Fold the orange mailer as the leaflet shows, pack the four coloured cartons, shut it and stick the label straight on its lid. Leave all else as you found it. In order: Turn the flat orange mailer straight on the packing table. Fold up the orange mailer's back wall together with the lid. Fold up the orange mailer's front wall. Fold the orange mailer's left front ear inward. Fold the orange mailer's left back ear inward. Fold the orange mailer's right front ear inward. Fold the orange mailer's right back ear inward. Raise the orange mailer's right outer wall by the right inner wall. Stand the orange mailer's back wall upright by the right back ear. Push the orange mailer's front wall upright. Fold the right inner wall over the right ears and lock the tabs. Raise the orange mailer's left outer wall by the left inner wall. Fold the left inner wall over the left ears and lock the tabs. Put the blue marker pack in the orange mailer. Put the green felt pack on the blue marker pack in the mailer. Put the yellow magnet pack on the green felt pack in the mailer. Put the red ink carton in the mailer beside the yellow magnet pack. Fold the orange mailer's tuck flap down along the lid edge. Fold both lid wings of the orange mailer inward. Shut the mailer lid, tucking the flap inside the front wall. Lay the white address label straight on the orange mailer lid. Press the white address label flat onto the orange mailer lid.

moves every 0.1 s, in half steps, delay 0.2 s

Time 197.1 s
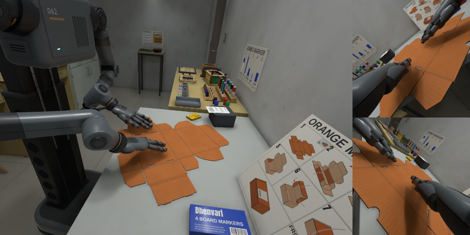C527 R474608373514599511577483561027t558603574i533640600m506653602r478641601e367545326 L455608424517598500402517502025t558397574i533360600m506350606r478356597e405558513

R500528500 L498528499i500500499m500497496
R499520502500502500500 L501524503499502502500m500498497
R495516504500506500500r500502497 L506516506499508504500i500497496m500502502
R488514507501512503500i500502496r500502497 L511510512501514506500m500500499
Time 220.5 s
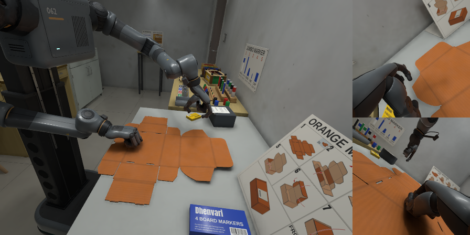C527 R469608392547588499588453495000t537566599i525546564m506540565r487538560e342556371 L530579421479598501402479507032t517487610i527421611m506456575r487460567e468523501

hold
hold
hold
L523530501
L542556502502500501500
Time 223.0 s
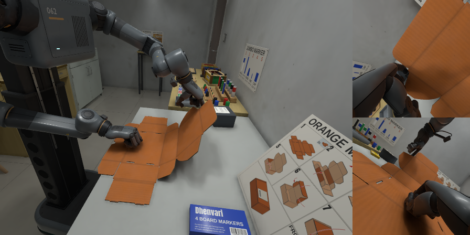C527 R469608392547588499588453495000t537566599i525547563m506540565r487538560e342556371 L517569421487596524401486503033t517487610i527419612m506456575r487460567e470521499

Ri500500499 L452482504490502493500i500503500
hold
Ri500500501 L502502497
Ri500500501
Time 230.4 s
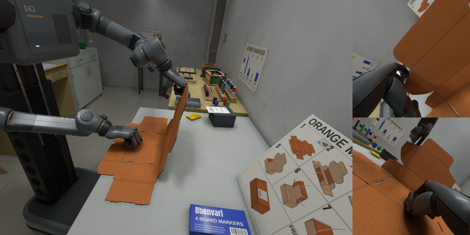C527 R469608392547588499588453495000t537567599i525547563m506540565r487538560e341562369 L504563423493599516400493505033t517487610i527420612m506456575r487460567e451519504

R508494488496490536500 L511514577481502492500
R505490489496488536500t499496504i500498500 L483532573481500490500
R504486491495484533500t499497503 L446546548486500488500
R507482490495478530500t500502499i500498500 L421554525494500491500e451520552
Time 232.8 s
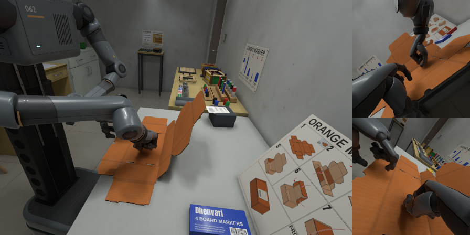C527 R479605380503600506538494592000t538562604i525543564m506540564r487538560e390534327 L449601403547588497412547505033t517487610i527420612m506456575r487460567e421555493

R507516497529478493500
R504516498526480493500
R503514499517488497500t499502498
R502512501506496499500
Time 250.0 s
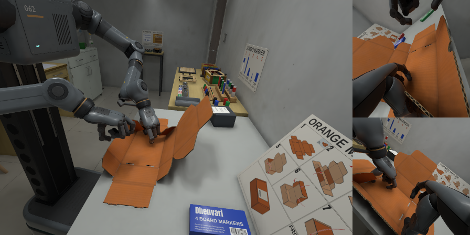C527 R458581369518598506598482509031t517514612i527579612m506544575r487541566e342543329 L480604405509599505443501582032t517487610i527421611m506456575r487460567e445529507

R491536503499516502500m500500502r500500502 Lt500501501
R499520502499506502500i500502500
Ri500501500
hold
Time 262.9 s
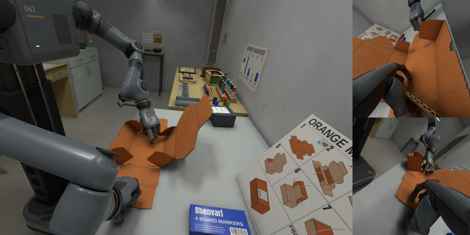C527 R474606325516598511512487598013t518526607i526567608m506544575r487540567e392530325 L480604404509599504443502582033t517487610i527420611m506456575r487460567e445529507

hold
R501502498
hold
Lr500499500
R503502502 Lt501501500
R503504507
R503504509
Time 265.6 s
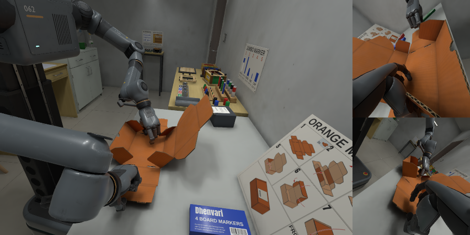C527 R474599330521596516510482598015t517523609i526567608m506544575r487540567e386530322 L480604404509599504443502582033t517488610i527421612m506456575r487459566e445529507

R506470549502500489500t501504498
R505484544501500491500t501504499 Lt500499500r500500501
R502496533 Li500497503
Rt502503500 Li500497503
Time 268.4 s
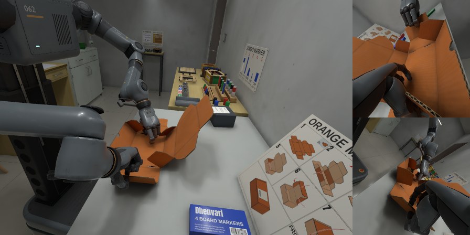C527 R474592340529595510509486599004t517527608i524552609m506544575r487540567e376529318 L480604404509599505443501582033t517487610i527419611m506456575r487460567e445529507

Rt501508497i500495497m500500497r500500497 Lr500501500
Rm500500497r500500497
Rt501507498i500495498m500500497r500500497
Rm500500497r500500497
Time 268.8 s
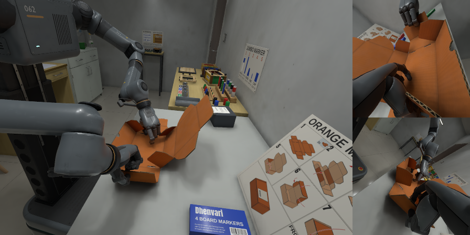C527 R474592340531595510509486599000t518532606i524551607m506544572r487540564e376529318 L480604404509599504443502582034t517488610i527420611m506456575r487460567e445529507

Rt501507498i500494498m500500497r500500497 Lt500500501
R503500507492502502500m500500497r500500497 Lr500499500
R502500518478506504500t501508498i500493497m500500497
R505498529468510505500t501508497m500500497r500501498 Li500498503
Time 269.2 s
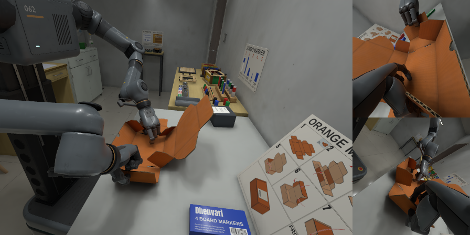C527 R474592340530595510510487599000t518533607i524550608m506544568r487540560e376529318 L480604404509599504443502582034t517488610i527420611m506456575r487460567e445529507

R505498537465512506500 Lt500499500
R505498539465512506500m500500497r500501499
R505500544465510506500m500501498r500501499 L498526506
R505496547466510504500r500501499
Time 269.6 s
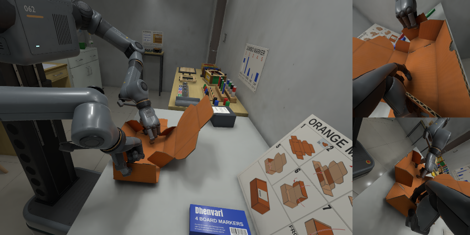C527 R475591346526595482518513598000t517533607i524548607m506544564r487541558e376526316 L480604404509599505443501582033t517488610i527419611m506456575r487460567e445529507

R506490549466510504500t502508497r500501499
R506482552472510503500
R506474552479508503500
R505470551487504501500i499494495
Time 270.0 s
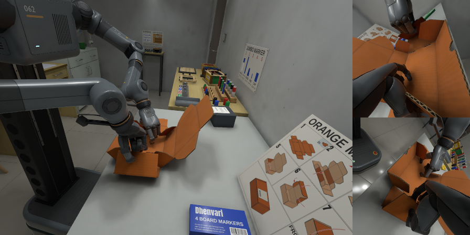C527 R475589354522589461523534591000t516533608i524549608m506545563r486542557e380526317 L480604404509599504443502582033t517487610i527420612m506456575r487460567e445529507

R506470549
R505474551501500503500
R505480554
R505488544
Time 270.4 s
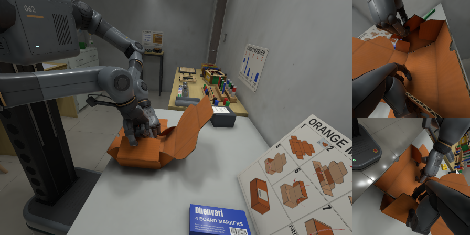C527 R475582364521586453525542587000t516533607i524549609m506545563r486543557e385527320 L480604404509599504443502582033t517487610i527420612m506456575r487460567e445529507

R504496522 Lt501500500
Rt503509496i499492494
hold
hold
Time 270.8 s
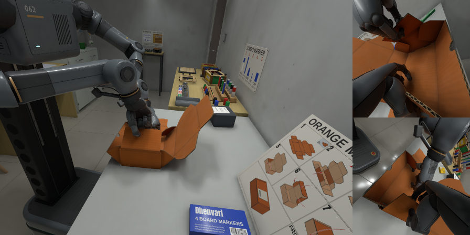C527 R476580371520586453525542587000t516534608i524549608m506545563r486543557e390528323 L480604404509599504443502582033t517487610i527420611m506456575r487460567e445529507

R501502481510498499500t502505498i500496497
R501500462518494498500t500499500i500500501
R500500452521494497500i500501500
R500500452523494498500t500498500i500502500
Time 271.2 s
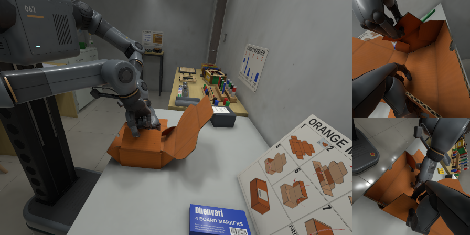C527 R476579369521588457524538589000t516534608i524549608m506545563r486543557e388528322 L480604404509599504444502583033t517487610i527420612m506456575r487460567e445529507

R501498455523494498500t500498500i500503500
R500496457521494497500t500497500i500503500 Lt500501501
R500488460521494497500t500493500i501512500m500499504r500499504 Lr500501501
R502478465520494499500t501490499i501516500m500500506r500498506
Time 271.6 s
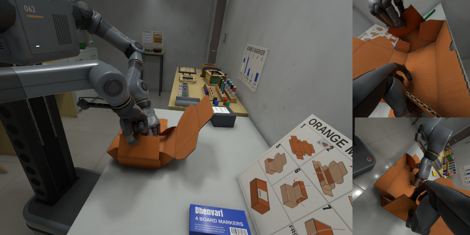C527 R475579360525593473520522595001t516531608i524552609m506545563r486543557e380525317 L480604404509599504444502582033t518487610i527420611m506456575r487460567e445529507

R503462473518494498500t501489500i501516500m500500506r500498507
R503452481516494498500t501492501m500500506r500499505
R508458491511496495500t501497500m500499505r500500504 Lr500499500
R517476499503500492500t500501500m500499504e501488496 Lr500499499
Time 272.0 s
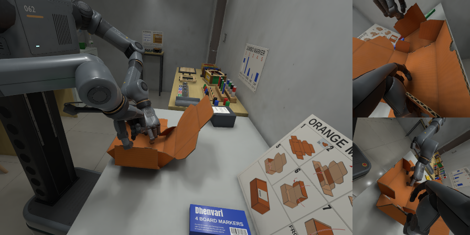C527 R475572354528595488516508598020t517520607i526568609m506545569r487540563e376522314 L480604404509599504443502582033t517487610i527420612m506456575r487461568e445529507

R528502512491506489500t500503499m500499503r500500502 Li500497503
R536524522481510485500t500503500
R542540530476510482500m500500501
R544546532473512480500
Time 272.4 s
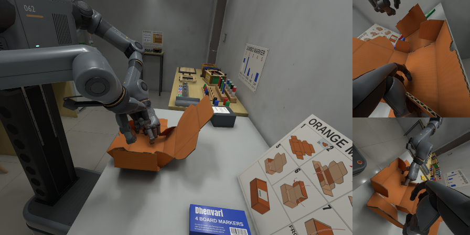C527 R479568355534593486518508598020t517521607i526570609m506544574r487540566e376520313 L480604404509599505443502582033t517487610i527420612m506456575r487460567e445529507

R545546530473512480500 Lt499502500
R543546529474510481500
R537548520481508485500
R528550509487506491500
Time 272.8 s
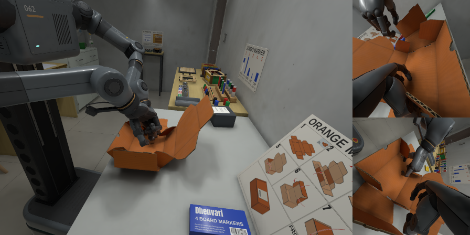C527 R488577360544583466528523593019t517522608i526571609m506544575r487540567e381526318 L480604404509599504443502582033t517488610i527420612m506456575r487460567e445529507

R521552497
R518550491497500498500
R511532491
hold
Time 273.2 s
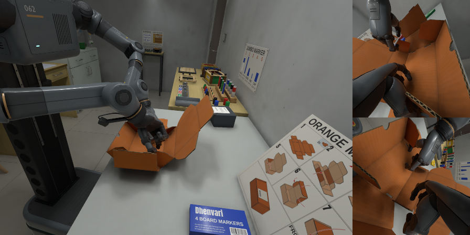C527 R493587361547577457533529590019t517522608i526571609m506544575r487540567e384533324 L480604404509599504443502582034t517488610i527420612m506456575r487460567e445529507

Lt500500501i500496503
hold
Rt500502500i500497500
R503504499t500504500i500495500 Lt501500500
Rt500504500
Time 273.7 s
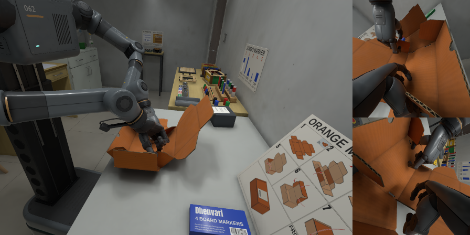C527 R494590360548577457533529590019t517522608i526571609m506544575r487540567e385534325 L480604404509599504443502582033t517488610i527420612m506456575r487460567e445529507

Rt500504500i500495500
Ri500495500 Lr500500501
Rt500502500i500495500
Rt500502500i500495500
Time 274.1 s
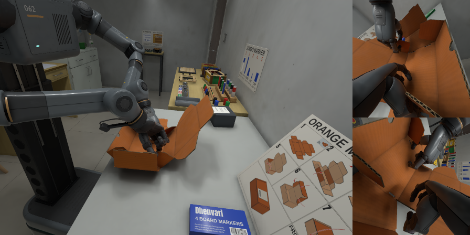C527 R494590361548577457533530590012t517526608i526565609m506544575r487540567e385534325 L480604404509599504444502582033t517488610i527420612m506456575r487460567e445529507

Rt500503500i500495500
Rt500503500i500495500
Rt500503500i500495500
Rt500503500i500495500
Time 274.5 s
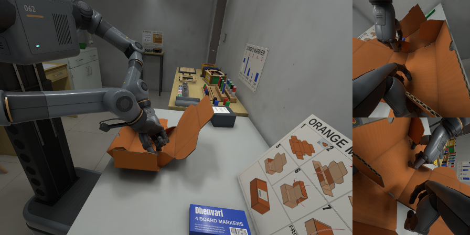C527 R494590361548577457533530590006t517529608i525559609m506544575r487540567e385534325 L480604404509599504444502583033t517488610i527420612m506456575r487460567e445529507

Rt500504500i500495500 Lr500500499
Rt500505500i500496500 Li500497503
Rt500502498i500498498
Rt501508496i499493495m500500498r500500498
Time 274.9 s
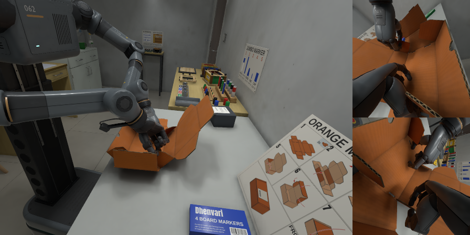C527 R494590361548577457533530590000t517532608i524553609m506544575r487540567e385534325 L480604404509599504444502583033t517488610i527420612m506456575r487460567e445529507

Rt502513493i499488491m500500497r500500497 Lt501500501
Rt502515492i499486490m500500497
Rt502515492i499485490m500500497r500500497
Rm500500497r500500497
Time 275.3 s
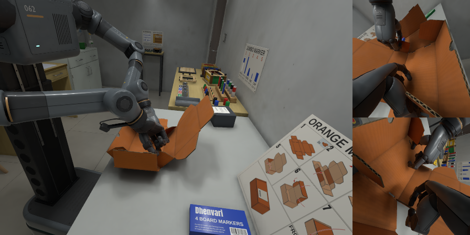C527 R494590361548577457533529590000t517533608i524553609m506544573r487540565e385534325 L480604404509599504444502583033t517488610i527420612m506456575r487460566e445529507

Rm500500497
Rm500500497r500500497
Lr500500501
Rm500500497r500500497
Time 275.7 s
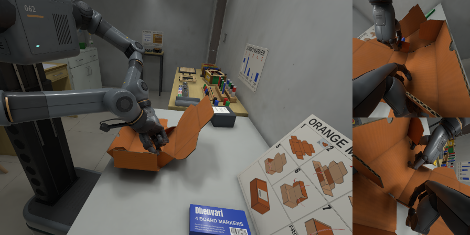C527 R494590361548577458533529590000t517534607i524553609m506544569r487540561e384535325 L480604404509599504444502583033t517488610i527420612m506456575r487460566e445529507

R498502496
R495502497m500500497r500501498
hold
R499502497 Lt501500500
Rm500501499r500501499
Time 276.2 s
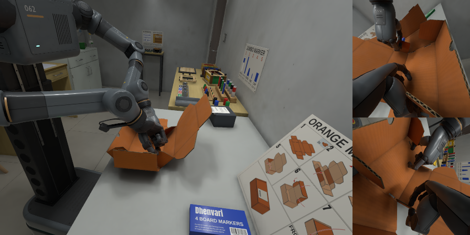C527 R493590361548577458533529590000t517534607i524553609m506544565r487541558e384535325 L480604404509599504444502583033t517488610i527420612m506456575r487460567e445529507

L497524508
hold
R501502496 Li500498503
R491508496
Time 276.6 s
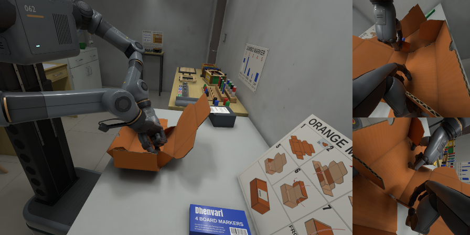C527 R493590361548577458533529590000t517534607i524553609m506545564r487542557e384535324 L480604404509599504444502583033t517487610i527419612m506456575r487460567e445529507

R478518500 Lr500500499
R473526501
R473532501
R473530501499500502500 Lt499500500
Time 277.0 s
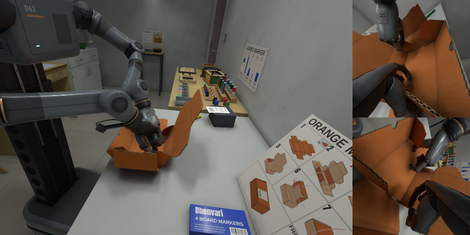C527 R490591362548577458533528590000t517534607i524552608m506545564r487542557e382535324 L480604404509599504444502583033t518487610i527419612m506456575r487460567e445529507

R476524501i499488493r500501500 L498526506i500499503
R483516501
R490512501 L498526506
R496510499 Lr500499501
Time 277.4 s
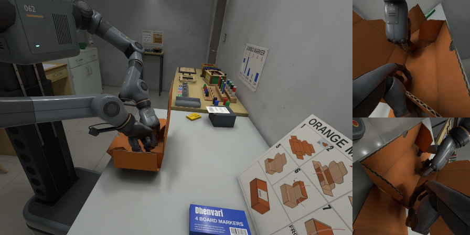C527 R485595362549577458533528590000t517533607i524551607m506545564r486543556e377537324 L480604404509599504443502582033t517487610i527420612m506456575r487460566e445529507

R498508499
hold
R501506498
hold
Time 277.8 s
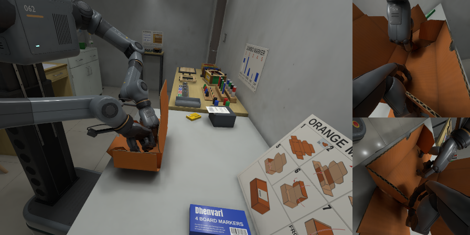C527 R483596362548577458533528590000t517533608i524551607m506545564r486543557e375537324 L480604404510599504444502582033t517487610i527420612m506456575r487459567e445529507

hold
L497488498508496506500t501500500
R503506499 L494452491508494506500i500498502r500501500
R503508499t503516492 L494428487500502500500
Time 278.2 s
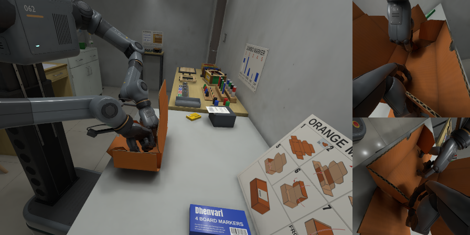C527 R483596362548577458533528590000t517533608i524551607m506545564r486543557e375537324 L480604404509599504443501582033t517487610i527419612m506456575r487459567e445529507

R501508498 L493428493491510496500i500502498
L490438501483516493500i500502498
R500506500 L490448508478520493500
R500508500 L493458514478522497500t499500500
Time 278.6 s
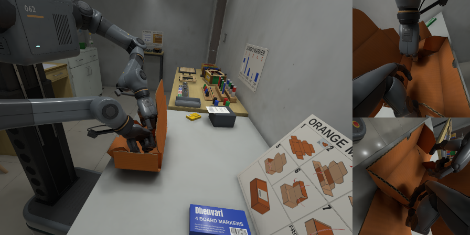C527 R483597362548577458533528590000t517533608i524550607m506545564r486543557e375537324 L478590402510600501446504584033t518487610i527419613m506456575r487460567e447524509

R501508498 L495466518476522501500e488470550
R501508498 L496474524476522503500
R501508498 L498478528477522506500
R501510498 L500480529477522506500
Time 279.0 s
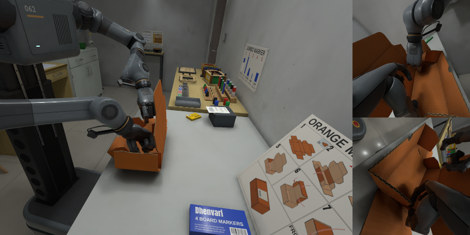C527 R483597362549577458533528590000t517533608i524550607m506545564r486543557e375537324 L476581405511598483460520589033t517487610i527420612m506456575r487460567e444519520

Ri499489494 L500482526477522506500
L501488517485514504500
hold
R501510498
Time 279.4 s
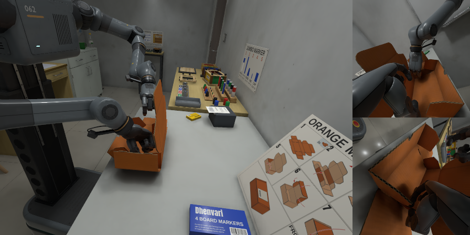C527 R483597362549577458533528590000t517533608i524550607m506545564r486543557e375538324 L476576410503594466474534590033t517487610i527420612m506456575r487460567e443510528

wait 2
Rt503517491i499490495
hold
L500502500
hold
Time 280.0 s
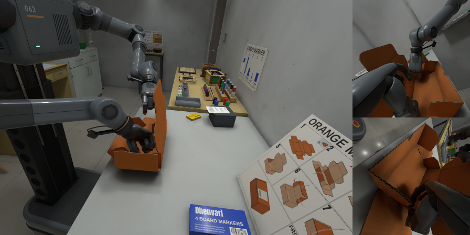C527 R483597362549577458533528590000t517533608i524550607m506545564r486543557e375538324 L476576411503594465474535590033t517487610i527420612m506456575r487460567e443508529

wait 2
Lt504498501i500497501m500500501
Lt528483504i502482504m500501515r500500506
Lt548460496i504461500m500471545r500491532
Lt548439479i505451490m500419543r497450552
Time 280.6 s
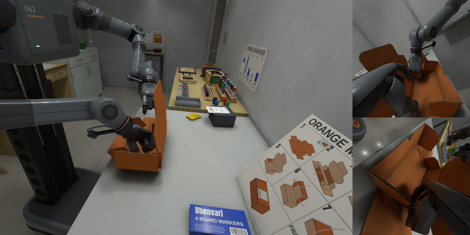C527 R483597362549577458533528590000t517533608i524550607m506545564r486543557e375538324 L475576411503594465474535590033t518487610i527420612m506456575r487460567e443508529

Lt522431464i504460484m500399514r492407531
Lt494444466i502478486m500423487r491406497
Li501491492m500466482r494441477
Ri499491496 Li501495495m500489491
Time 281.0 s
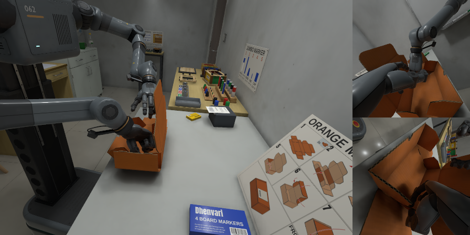C527 R483597362549577458533528590000t517533608i524550607m506545564r486543557e375538324 L475576411503594465474535590036t575430594i532369606m506386625r484415621e443508529

Lt493496498m500493493r499494494
Lr500499498
Li500499499r500499498e491518503
Le481536507
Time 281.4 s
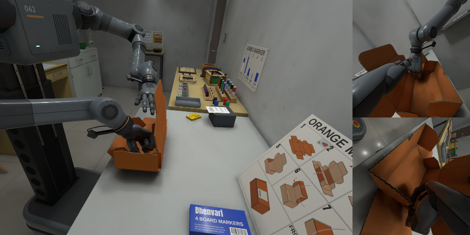C527 R483597362549577458533528590000t517533608i524550607m506545564r486543557e375538324 L475576411503594465474535590026t559398574i533359597m506351605r478357598e443508529

L501502498m500499499e478540507
Le475546505
L504500498e469554503
Lr500500501e462564499
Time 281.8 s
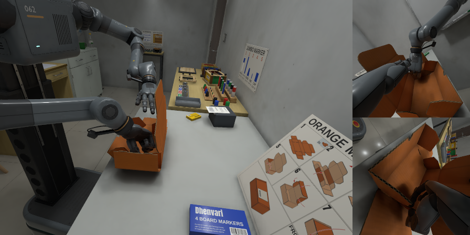C527 R483597362549577458533528590000t517533608i524550607m506545564r486543557e375538324 L475576411502594465474535590028t558397574i533358597m506347602r478356596e440514530

Le457568496
Le452574490
Le447578482
Le447572475
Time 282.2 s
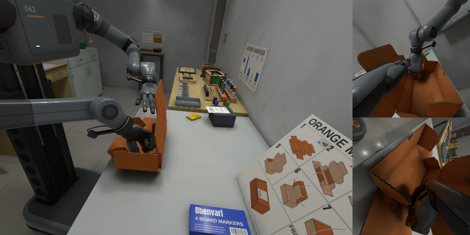C527 R483597362549577458533528590000t517533608i524550607m506545564r486543557e375538324 L475576411502594465474535590028t558397574i533358597m506347601r478355597e432526530

Rt503517490i499491497
hold
hold
L504518505492504509500e502496504
